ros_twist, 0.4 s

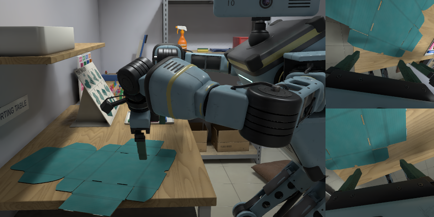R 450 -2 137, 2 8 -100, -26 -96 -8, 110. L 516 256 149, -5 -43 -90, -5 -90 43, 110. Base. Camera 476 1060 439, -1 -97 -25, -100 1 -1

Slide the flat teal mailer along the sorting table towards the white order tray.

right_twist: {linear: {x: 0.000, y: 0.000, z: 0.000}, angular: {x: 0.00, y: 0.00, z: 0.00}}
right_gripper: {position: 0.110}
left_twist: {linear: {x: 0.030, y: 0.057, z: -0.025}, angular: {x: 0.56, y: -0.15, z: -0.32}}
left_gripper: {position: 0.110}
cmd_vel: {linear: {x: 0.000, y: 0.000}, angular: {z: 0.000}}
